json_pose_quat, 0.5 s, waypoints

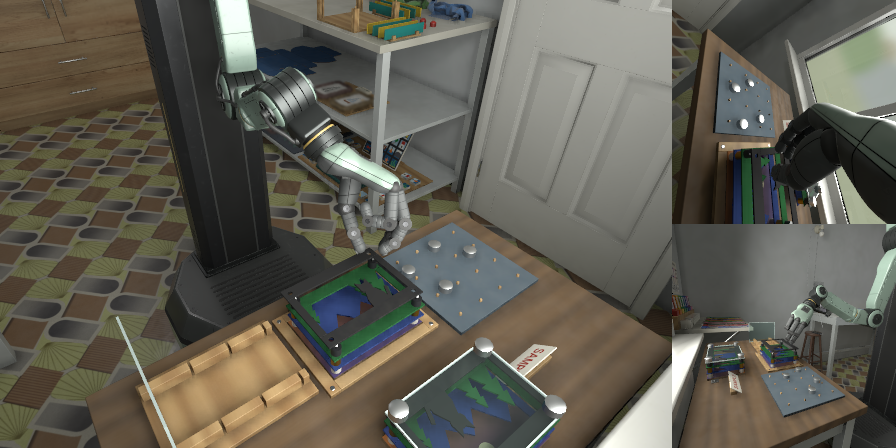R 637 -26 840, 40 -23 -89, 63 77 9, 20, tips 19 37 149, 30 75 150, 8 75 150, -13 48 80. Base. Camera 1057 -388 1304, -65 45 -61, 57 82 1
{"arm": {"position": [0.637, -0.026, 0.840], "rotation": [0.233, 0.336, 0.912, -0.038], "gripper": 0.020, "thumb": [0.019, 0.037, 0.149], "index": [0.030, 0.075, 0.150], "middle": [0.008, 0.075, 0.150], "ring": [-0.013, 0.048, 0.080]}, "base": [0.000, 0.000, 0.000]}

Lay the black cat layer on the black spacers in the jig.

{"arm": {"position": [0.640, -0.009, 0.828], "rotation": [0.074, 0.105, 0.992, -0.017], "gripper": 0.019, "ring": [-0.013, 0.048, 0.079]}}
